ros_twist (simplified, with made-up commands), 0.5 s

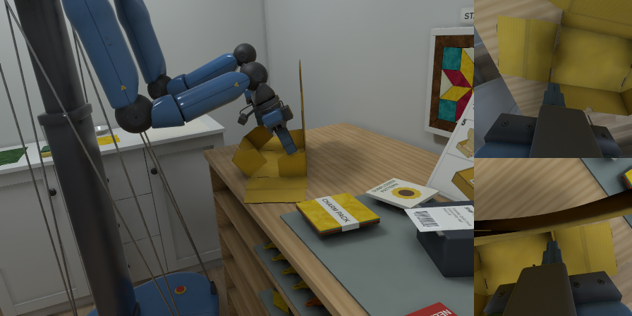R 526 -142 86, 38 -9 -92, -22 -98 1, 0. L 472 111 110, 16 -4 -99, -22 -97 0, 1. Base. Camera 373 -1106 419, 0 94 -33, 99 -4 -10

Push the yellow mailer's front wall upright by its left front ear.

right_twist: {linear: {x: 0.000, y: 0.000, z: 0.000}, angular: {x: 0.00, y: 0.00, z: 0.00}}
right_gripper: {position: 0.000}
left_twist: {linear: {x: 0.092, y: -0.016, z: -0.050}, angular: {x: 0.04, y: 0.17, z: 0.00}}
left_gripper: {position: 0.001}
cmd_vel: {linear: {x: 0.000, y: 0.000}, angular: {z: 0.000}}
